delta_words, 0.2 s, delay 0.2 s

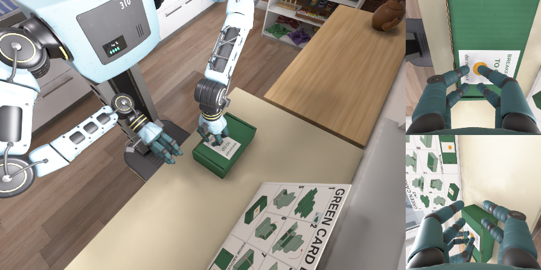R -127 588 285, 65 57 -50, -45 82 35, 30, tips 19 -23 131, 19 23 131, -19 23 131, -19 -23 131. L 8 607 363, 3 100 -2, 79 -4 -61, 13, tips 19 14 131, 19 -14 131, -19 -15 131, -19 14 131. Base. Camera 1443, -4 85 53, 100 5 0

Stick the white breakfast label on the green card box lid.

R left 1 away 1i500500500m500500500r500500500 L left 3 down 22 away 3 tipaway 0 close 1t500500500i500499501m500501500r500501500 B500500500
